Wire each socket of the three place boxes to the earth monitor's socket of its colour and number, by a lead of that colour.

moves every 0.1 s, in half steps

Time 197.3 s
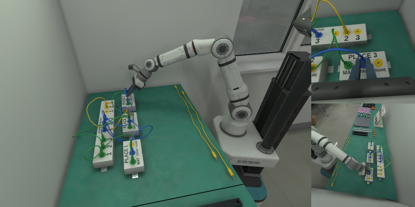C536 R454634464435575488482500598012e577560452

R500524498
R500524500
R502526500
R502530500
R500532500
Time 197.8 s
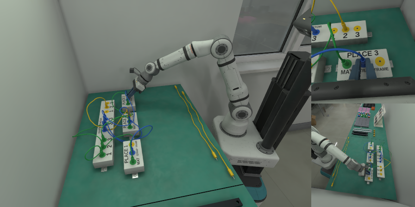C536 R454639463433573488482499598012e576561453

hold
R500520502
R500514500
R500506500
R500502500
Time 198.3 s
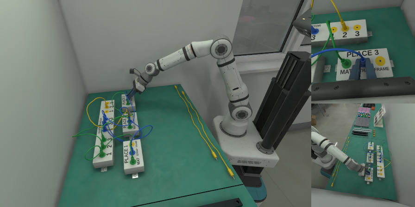C536 R454639463434574488482499598012e576561453

R500498500
hold
hold
R500498500500500500510
R500498500500500500508
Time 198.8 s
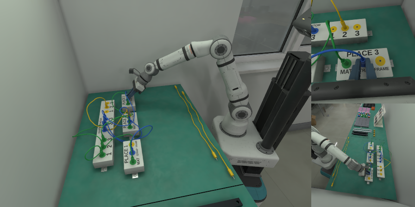C536 R454639463435575488482499598012e576561452

hold
hold
R502496500
R510488502
R519476505
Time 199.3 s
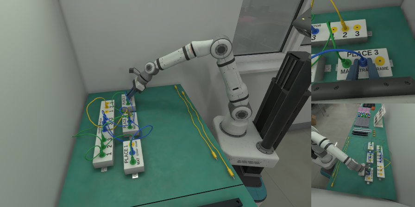C536 R455638464435575488482500598020e577561452

R532456506505496497500
R541438508510490492500
R543430509517484488500
R540430512523480483500
R538430514525480482500
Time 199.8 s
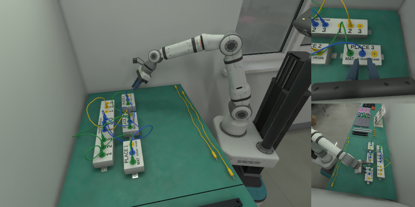C536 R465622466442581491471490595020e587556451

R541430517525480482500
R545434519525478482500
R549444525525478482500
R557464535525478482500
R564482543525478484500
